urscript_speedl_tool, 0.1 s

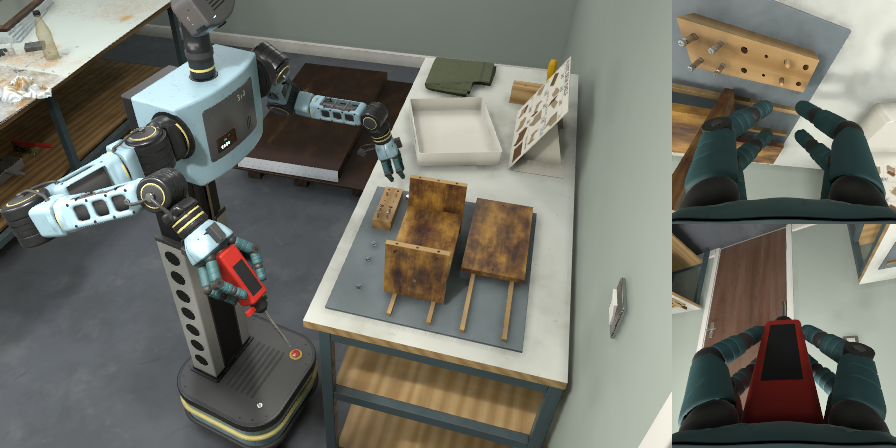R -178 767 723, 62 67 -41, 55 0 84, 35, tips 18 -27 129, 19 24 130, -19 25 130, -19 -25 130. L 166 1138 1564, 34 94 -1, 5 0 100, 23, tips 18 19 131, 19 -20 131, -19 -21 131, -19 21 131. Base. Camera 1277, -2 65 76, 100 3 0

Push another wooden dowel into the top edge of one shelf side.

speedl(in_tool([-0.003, 0.002, 0.005, 0.00, 0.00, 0.00]), a=5) # right
rq_move(210) # right
set_thumb([0.000, 0.000, 0.000]) # right
set_index([0.000, 0.000, 0.000]) # right
set_middle([0.000, 0.000, 0.000]) # right
set_ring([0.010, 0.000, 0.000]) # right
speedl(in_tool([0.023, -0.006, 0.125, 0.00, 0.00, 0.00]), a=5) # left
rq_move(217) # left
set_thumb([0.000, 0.000, 0.000]) # left
set_index([0.000, 0.000, 0.000]) # left
set_middle([0.000, 0.000, 0.000]) # left
set_ring([0.000, 0.000, 0.000]) # left
set_base([0.000, 0.000, 0.00])
